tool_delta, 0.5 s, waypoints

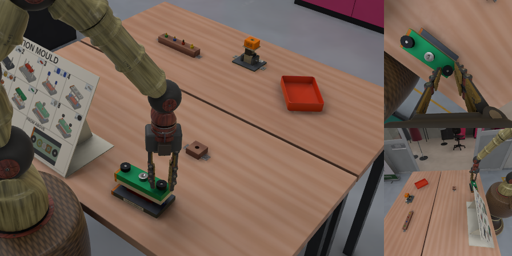R -29 1000 1069, 0 100 0, 99 0 12, 37. Base. Camera 1100, 3 61 80, 100 -5 0

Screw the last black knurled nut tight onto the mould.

R500500500500500361500
